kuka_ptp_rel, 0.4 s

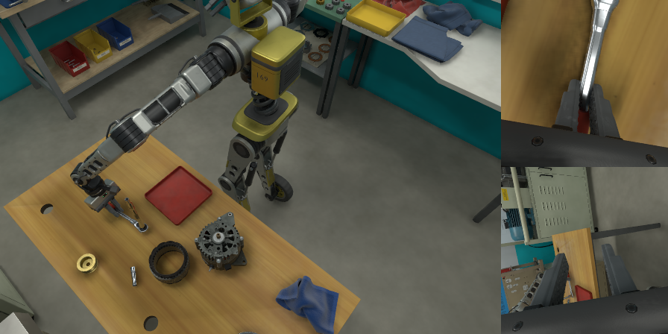R joints 97 86 -103 120 -52 37 23, 420 -218 324, 40 75 -53, 2 -59 -81, 40. L joints 43 80 -93 59 104 -64 -21, 194 629 16, -35 -3 -94, -8 100 -1, 13. Torso joints 470. Base. Camera -568 835 1176, 34 -47 -82, -81 -59 0

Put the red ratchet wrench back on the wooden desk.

R: PTP_REL {A1 0.02, A2 -0.03, A3 0.01, A4 0.02, A5 -0.07, A6 -0.01, A7 0.10}
L: PTP_REL {A1 -0.35, A2 -0.38, A3 -0.07, A4 -0.47, A5 0.28, A6 0.33, A7 -0.21}
L: GRIP(0.2)
